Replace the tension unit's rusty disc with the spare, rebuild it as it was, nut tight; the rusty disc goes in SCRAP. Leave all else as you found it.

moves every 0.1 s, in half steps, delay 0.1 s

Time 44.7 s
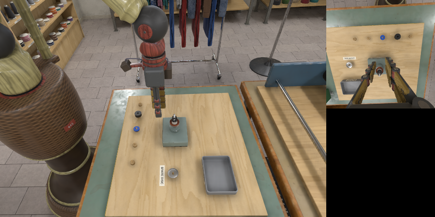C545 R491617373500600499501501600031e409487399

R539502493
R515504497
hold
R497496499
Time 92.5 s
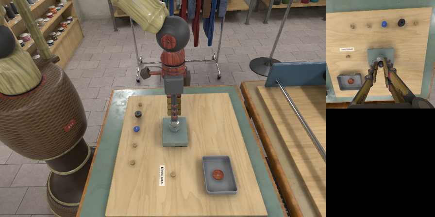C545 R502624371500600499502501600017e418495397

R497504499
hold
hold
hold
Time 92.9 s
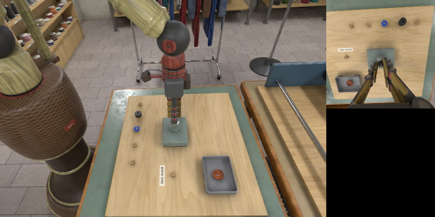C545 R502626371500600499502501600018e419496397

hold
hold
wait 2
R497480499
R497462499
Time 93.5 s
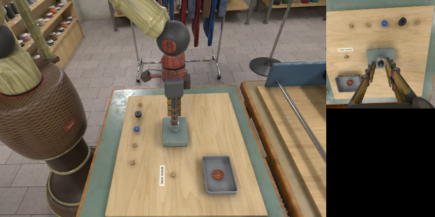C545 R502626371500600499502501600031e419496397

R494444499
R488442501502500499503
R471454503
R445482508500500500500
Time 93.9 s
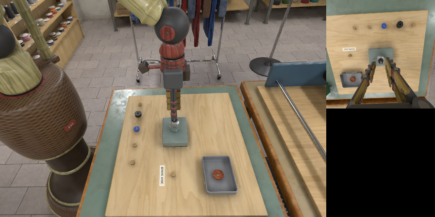C545 R501616371500600499502501600031e415491398

R420510511
R407530512
R401548514
R405556513
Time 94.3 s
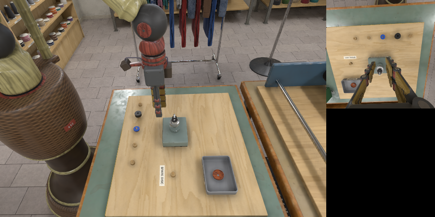C545 R487618373501600499502501600034e406485400

R414562512
R427562511
R448554506
R471538503
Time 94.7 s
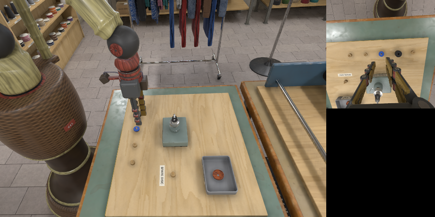C545 R469631376501600499502501600034e401485400

R488518501
R494504499
hold
hold
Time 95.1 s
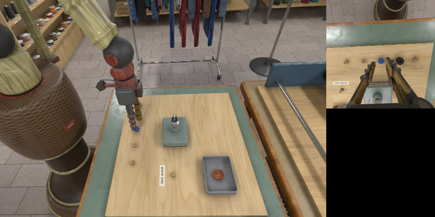C545 R466637377500600499502501600034e402486399

R499506498
R500518500
R500528500
R497530499
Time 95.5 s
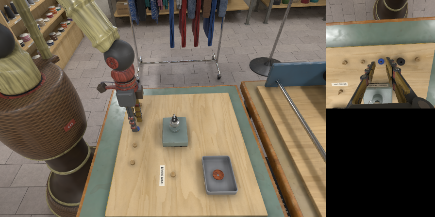C545 R466639377500600499502501600034e403488399

R496524498
R494514499500500500481
R496504501
R497500499
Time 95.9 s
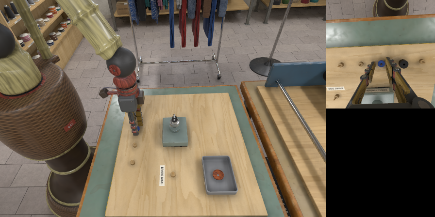C545 R466644377500600499502501600034e407491398

hold
hold
hold
hold
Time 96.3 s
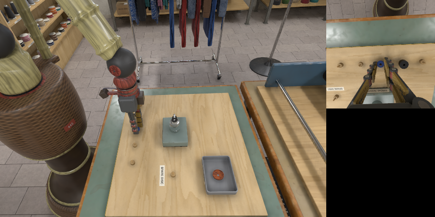C545 R466645377500600499502501600022e407491398

hold
R497482499500500500493
R497466499500500500504
R502450499
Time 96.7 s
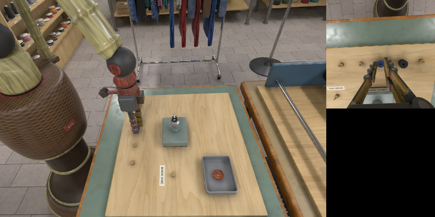C545 R466643377500600499502501600021e406490398

R509444499
R533436495
R554430490500500500500
R571428488
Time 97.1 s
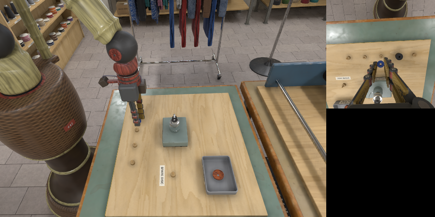C545 R470631376500600499502501600021e402486400

R580430487
R588436487
R588444487
R580460487
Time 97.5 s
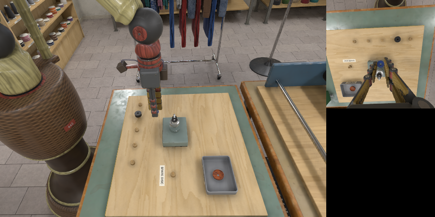C545 R486619374500600499502501600021e406486400

R569478487
R545502491
R523514494
R505514497
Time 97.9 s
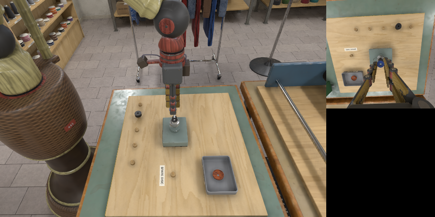C545 R501615371499600499502501600021e414491398

R499502498
hold
hold
R498506501
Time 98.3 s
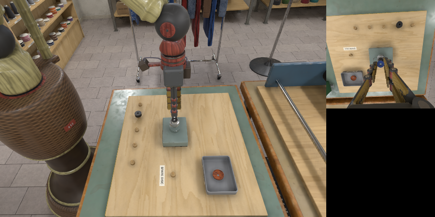C545 R502616371500600499502501600021e415492398

R498512501
R497514502
R497508499
R497506499
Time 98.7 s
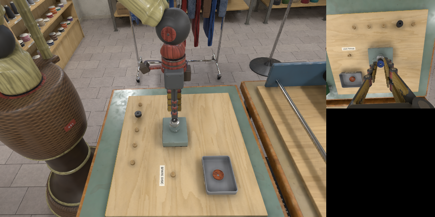C545 R502619371500600499502501600021e416493398

R496504498
hold
R497498499
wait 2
R497502499
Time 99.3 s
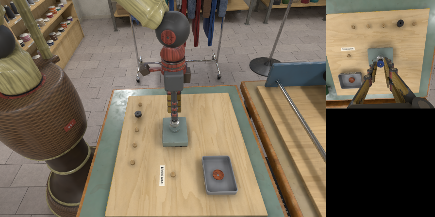C545 R502620371500600499502501600021e417494398

R497506499
R496508498
R496504498500500500513
R497502499
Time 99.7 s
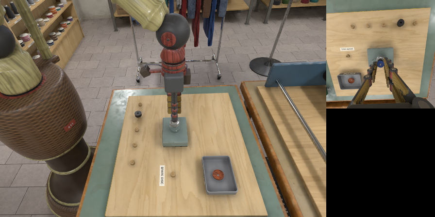C545 R502622371500600499502501600021e417494397

R497500499
hold
hold
hold
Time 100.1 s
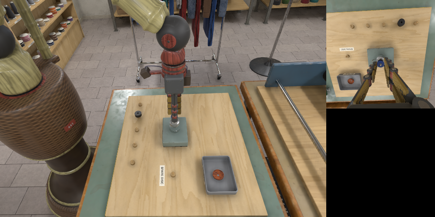C545 R502623371500600499502501600023e418495397

hold
hold
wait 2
R497486499
R497474499
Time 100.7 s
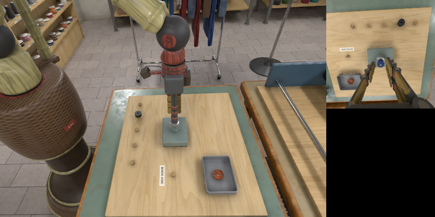C545 R502623371500600499502501600034e418495397

R497464499
R494462502502498499507
R484470508502486499500
R470482516500472500500
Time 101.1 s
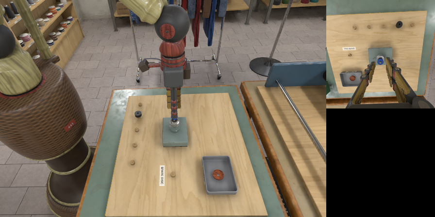C545 R501616372500600500500500600034e415492398

R453496527500464500500
R441506535500464500500
R432518542500466500500
R430524543500466500500
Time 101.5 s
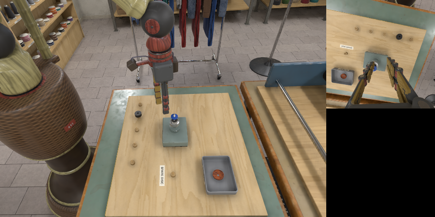C545 R492617378501600499475501597041e409487401

R430528543500464500500
R433532540501464502500
R432538539501464502500
R435540537500464500500
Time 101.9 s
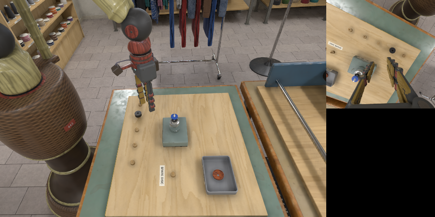C545 R478624387501600499451501587041e402483405

R443540534500466500500
R453538527501468502500
R471532515501480502500
R483526507500492500500
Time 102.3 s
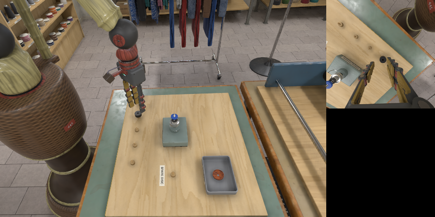C545 R467633394500600499432501573041e400483408

R494512502
hold
hold
hold
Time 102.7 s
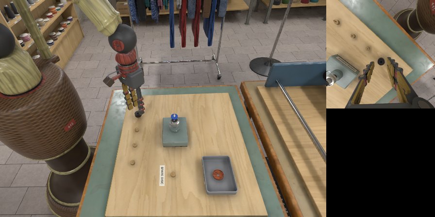C545 R466636394500600499431501572041e401485408

R497506499
R498518501
R497528499
R499528498
